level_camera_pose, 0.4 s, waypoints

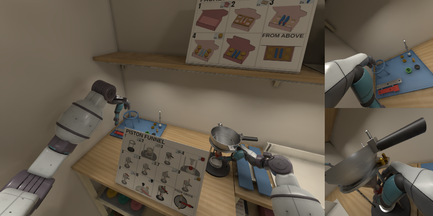R 327 602 478, -88 47 9, 11 0 99, 28, tips 22 34 153, 30 84 154, 6 81 154. L -254 469 672, -7 100 0, -13 -1 -99, 119, tips 22 30 142, 30 -146 143, 5 -146 144. Base. Camera 696, 0 52 85, 100 0 0
R582651370412547509511500599028t500500500i500500500m500500500 L437617418493600500487499401119t500500500i500500500m500500500 B500500500

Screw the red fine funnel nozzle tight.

R582650369412547506506500600013t500513497i500493498m500498499 Lt499500500
